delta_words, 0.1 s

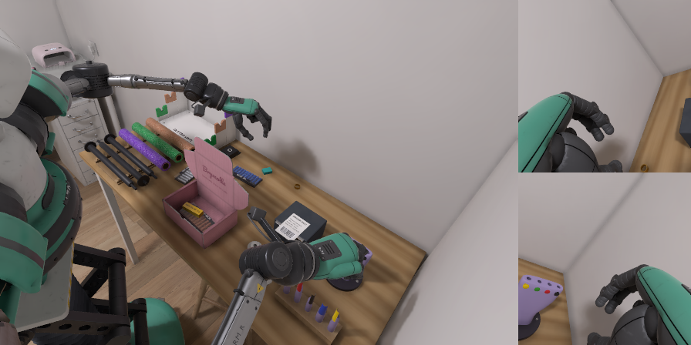R 186 511 319, 39 91 16, 84 -42 34, 31, tips 15 24 124, 24 70 126, 6 70 125, -10 40 66, -21 39 59. L 22 499 749, 43 90 -2, -90 43 5, 31, tips 15 -23 124, 24 -70 125, 6 -70 125, -10 -40 66, -21 -39 60. Base. Camera 761, 3 66 75, 100 -5 0

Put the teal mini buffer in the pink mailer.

R open 1t500501500r500500500l500500500 L right 2 down 8 away 5 ccw 1 tipleft 1 open 1t500501500i500499500m500499500r500500500l500500501 B500500500
